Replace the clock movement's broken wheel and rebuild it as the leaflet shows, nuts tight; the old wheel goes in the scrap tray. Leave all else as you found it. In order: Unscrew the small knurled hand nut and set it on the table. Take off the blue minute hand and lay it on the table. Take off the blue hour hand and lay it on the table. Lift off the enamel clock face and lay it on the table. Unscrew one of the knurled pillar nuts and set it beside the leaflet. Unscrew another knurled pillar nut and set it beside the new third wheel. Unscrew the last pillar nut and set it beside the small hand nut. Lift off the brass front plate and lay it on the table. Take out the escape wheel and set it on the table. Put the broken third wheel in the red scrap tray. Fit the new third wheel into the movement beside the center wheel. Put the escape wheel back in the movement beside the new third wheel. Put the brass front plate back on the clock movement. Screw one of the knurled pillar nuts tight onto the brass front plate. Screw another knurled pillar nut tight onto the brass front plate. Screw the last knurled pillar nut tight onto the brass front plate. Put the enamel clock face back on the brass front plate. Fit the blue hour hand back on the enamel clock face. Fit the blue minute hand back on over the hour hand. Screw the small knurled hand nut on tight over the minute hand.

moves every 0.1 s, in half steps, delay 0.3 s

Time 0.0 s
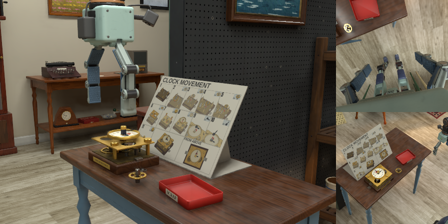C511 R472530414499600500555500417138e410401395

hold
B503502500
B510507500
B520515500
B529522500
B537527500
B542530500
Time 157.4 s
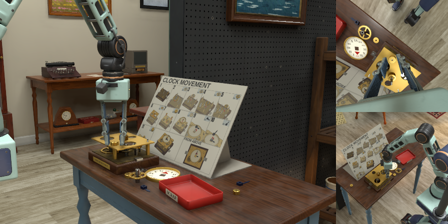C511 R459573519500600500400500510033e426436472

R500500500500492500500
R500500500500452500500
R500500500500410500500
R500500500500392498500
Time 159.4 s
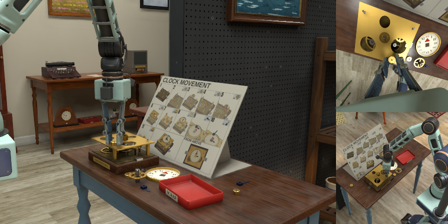C511 R458573519500600499595500468024e447441457

R500500502500388500500
R500500502500390500500
R500500502500390500500e536532474
R498500502502388500500
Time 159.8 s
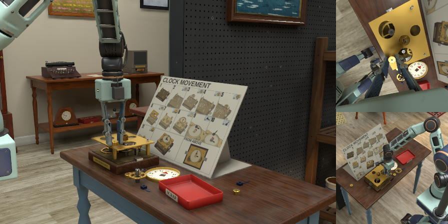C511 R459573519500600500581500559024e454446452

R498500500502388500500
R498500500500392500500e533536478
R500500500500398500500
R500500500500438500500
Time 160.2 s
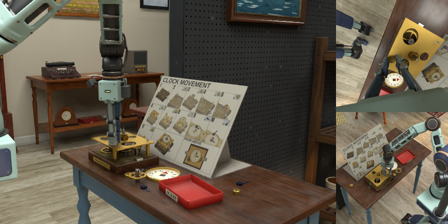C511 R459573519500600500519500598024e462452447

R500500500500480500500
hold
hold
R500500500500500500510
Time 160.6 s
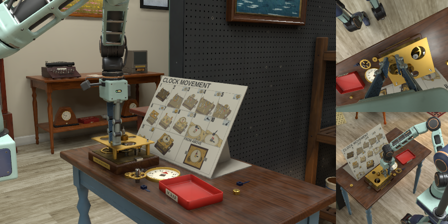C511 R459573519500600500453500588024e468459443

R500500500500500500509
hold
hold
R500500498500508500500
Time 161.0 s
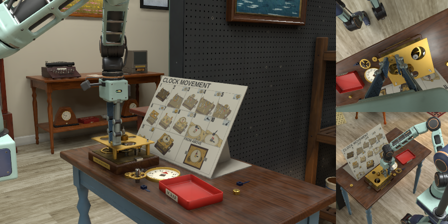C511 R459573519500600500451500587026e468459443

R500500498500548502500
R498500500500592502500e478472514
R498500502500610500500
R500500500500614500500
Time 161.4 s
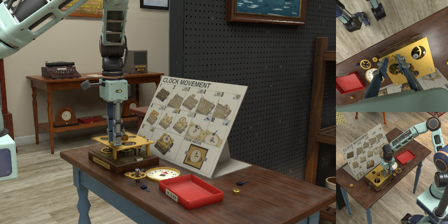C511 R459573519500600500458500591033e467458443

R500500500500614500500e467468520
R500498500500614502500
R500500500500612502500
R500500500500614500500
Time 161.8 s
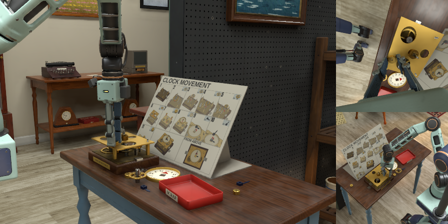C511 R459573519500600500540500592033e461451447

R500500500500614500500e465476524
R500498502500614500500
R500500500500614502500
R500500500500612502500
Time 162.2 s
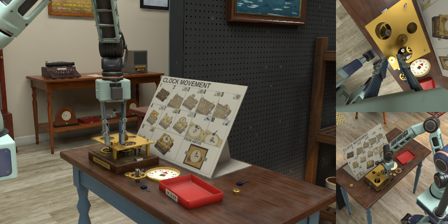C511 R459573519500600500596500529033e453445453

R500500500500612500500e471486521
R500498502500612500500
R500500498500614500500
R500500500500614500500
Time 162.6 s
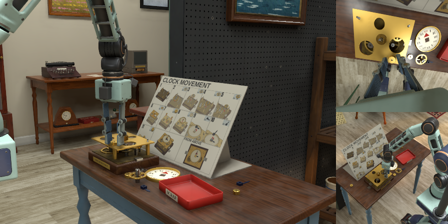C511 R459573519500600500584500445033e446441458

R500500500500614502500
R502500500500606502486
R500500500500564500500
hold
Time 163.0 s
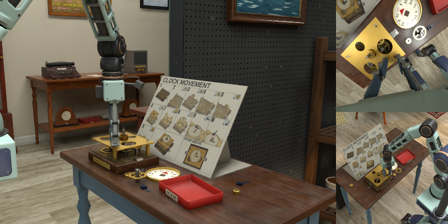C511 R459573519500600500523500403033e439438463

hold
R500500502500492500500
R500500500500452500500e516504487
R498498500500408500500
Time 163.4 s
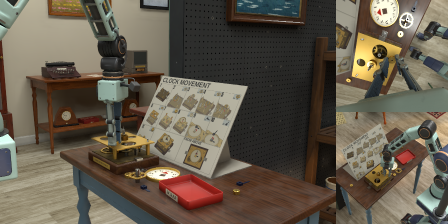C511 R459573519500600500472499404024e435437466

R498498500500390500500
R498500500500384500500
R500498500500384500500e536512474
R500498500500386500500
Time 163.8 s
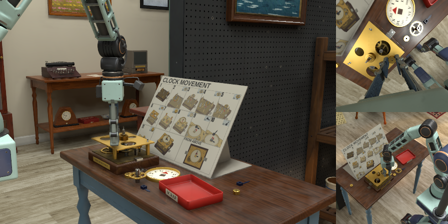C511 R459573519500600499518499402024e437438464

R500500500500388500500
R500500500500388500500
R500498500500388500500e536520474
R500498498500386498500
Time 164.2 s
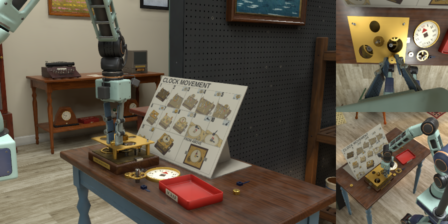C511 R459573519500600500588500452024e445440459

R500498498500386498500
R502500500500386500500e540528471
R502500500500388500500
R502500500500388500500
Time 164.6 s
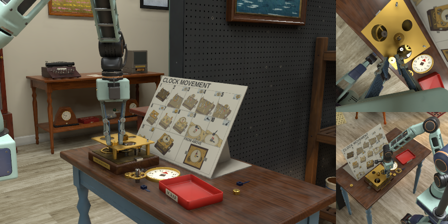C511 R458572519501600500593500536024e452444454

R502500500500386500500e538534473
R502500500500386500500
R502500500500386498500e535538476
R502498500502396498500
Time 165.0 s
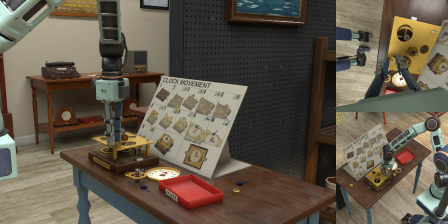C511 R458572519500600500533500594024e460450448

R502498500502436500500
R502500502500478500500
hold
hold
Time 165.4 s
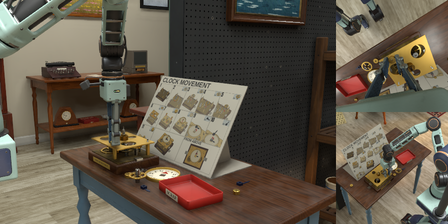C511 R458572519500600500455500589024e467458443

R500500500500500500500
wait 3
R500500500500502500510
R500500500500500500509
R500500500500500500500
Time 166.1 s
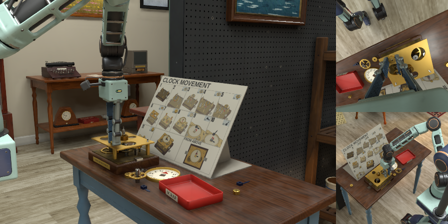C511 R458572519500600500451500587024e468459443

hold
R500500500500504500500
R500500500500540500500
R500500500500584500500
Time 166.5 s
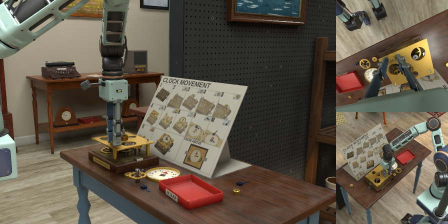C511 R459572519500600500451500587033e468459443

R500498502500606500500e472468517
R500498502500610502500
R500500500500610502500
R500500500500610500500
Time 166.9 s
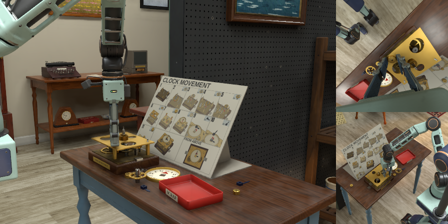C511 R459572519500600500491500600033e465456444

R500500500500610500500
R500500500500608500500e469474521
R500500500500610500500
R500500500500610502500
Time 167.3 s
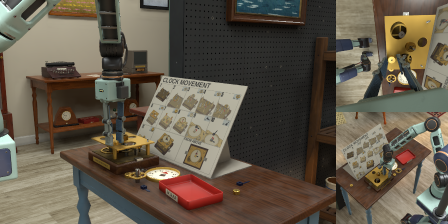C511 R459572519500600500561500579033e458449449

R500498500500610502500
R500498500500610500500
R500500500500610500500e469484521
R498500500500610500500
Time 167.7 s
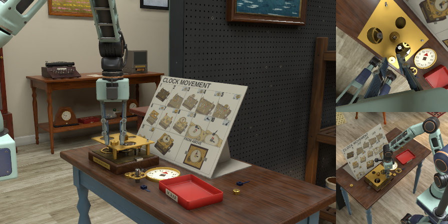C511 R459572519500600500600500497033e451443454

R500500500500610500500
R500500500500608502500
R500500500500610502500e476492516
R500500500500610500500
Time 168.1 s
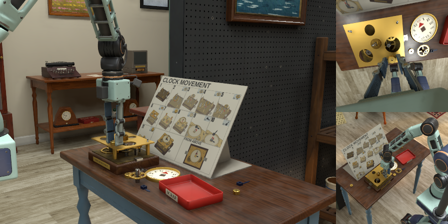C511 R459572519500600500564500423033e443439460

R500500500500610500500
R500500500500610500500
R500500500500612500500
R498500500500610500500e476496514
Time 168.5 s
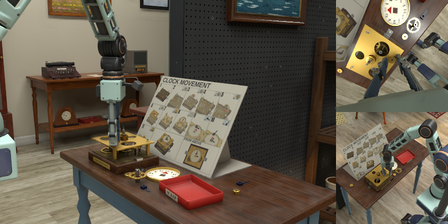C511 R459572519500600500485500401033e437437464

R500500498500610500500
R500500498500608500500
R500500500500608500500
R500500500500606500486
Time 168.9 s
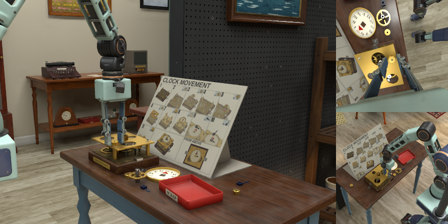C511 R458572519500600500416500446033e431436468

R500500502502574500500
hold
R502500500500504500500
R500500500498496500500
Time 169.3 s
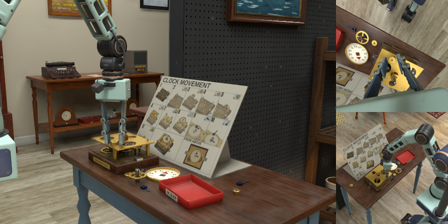C511 R458572519500600500403500523031e425436472

R500500500500462500500
R500498500500416500500
R500498500500394500500e529500479
R500498500500390500500
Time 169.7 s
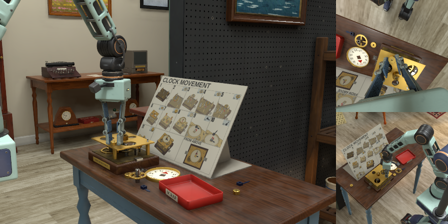C511 R459572519500600500403500523024e424436473

R500498500500392500500
R500498500500390498500
R500498500500390500500
R502498500500390500500e533506476
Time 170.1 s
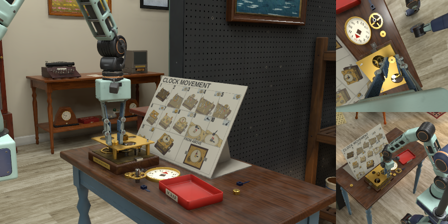C511 R458572519500600500410500456024e429436469

R502498500500392500500
R502498500500390500500
R500498500500392500500
R500498500500390500500
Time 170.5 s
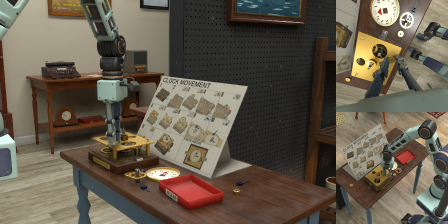C511 R458572519500600499473500404024e435437465

R500498502500390500500e532514474
R500498502500390498500
R500498502500390498500
R500498502500392500500
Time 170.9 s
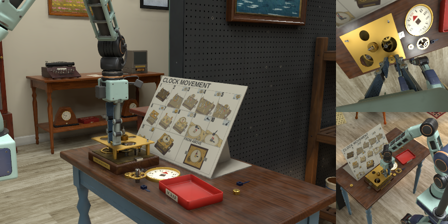C511 R458572519500600499563500422024e441438461

R500498502500390500500e540520471
R500498502502390500500
R500500502502390500500
R500500502500390500500
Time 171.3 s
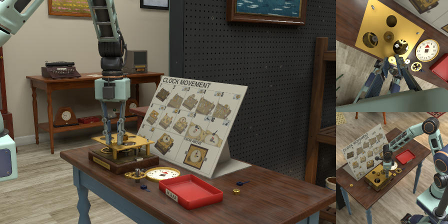C511 R459572519500600499600500495024e448442456

R498500502500390500500
R498498500500390500500e538532473
R498498500500390500500
R498500500500388500500
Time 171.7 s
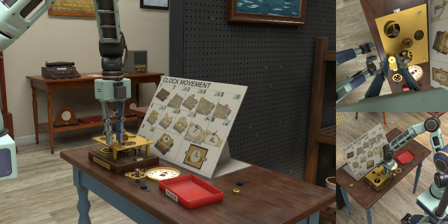C511 R459572519500600500570500572024e456447451

R500500500500390500500
R500502500500394500500e533538476
R500500500500428500500
R500496498500472500500
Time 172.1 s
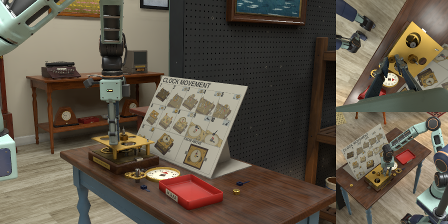C511 R459572519501600500492500600024e464454446

R498494498
R498496500
R500498500
R500498500
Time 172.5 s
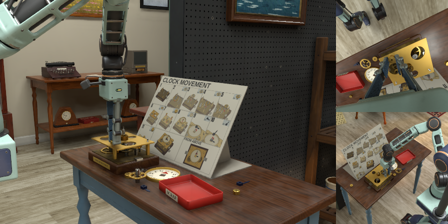C511 R459571519500600500452500588024e468459442

hold
hold
R500490500
R504478497
R519464491500504500500
